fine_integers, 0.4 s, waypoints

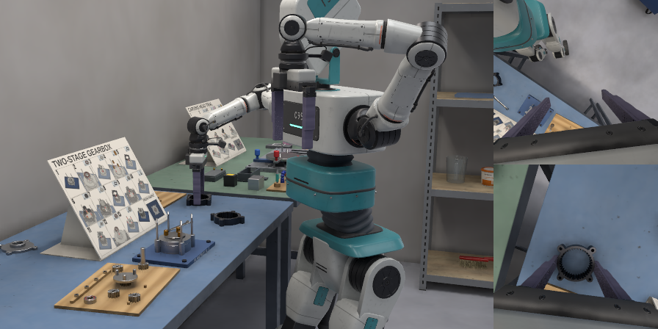R 258 -504 869, 0 0 -100, 50 87 0, 87. L 336 285 1201, 0 0 -100, 0 100 0, 128. Base. Camera 1107 1613 1450, -43 -88 -20, -90 44 0
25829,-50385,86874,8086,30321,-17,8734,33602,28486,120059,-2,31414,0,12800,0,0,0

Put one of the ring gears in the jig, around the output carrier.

25991,-50038,90225,8094,30318,-7,7731,33584,28519,120066,-2,31413,-5,12800,6,11,5
